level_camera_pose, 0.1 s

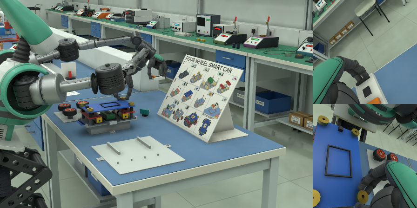R -146 470 1800, 0 100 0, -100 0 3, 20, tips 15 29 124, 24 63 126, 6 65 125, -10 41 66, -21 40 59. L -1 460 2172, 0 100 0, -89 0 -46, 59, tips 15 -10 124, 23 -84 126, 6 -84 125, -10 -43 56, -22 -42 51. Base. Camera 583, 0 27 96, 100 1 0
R463618700500600500400500503020t500500500i500500500m500500500r500500500l500500500 L500615793500600500411500454059t500500500i500500500m500500500r500500500l500500500 B500500500

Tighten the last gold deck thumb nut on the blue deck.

R463618700500600500401500515003t502514496i499493497m499493497r500500497l500500498 L500615793500600500411500454044t501482498i500509500m500509498r500501500l501501500
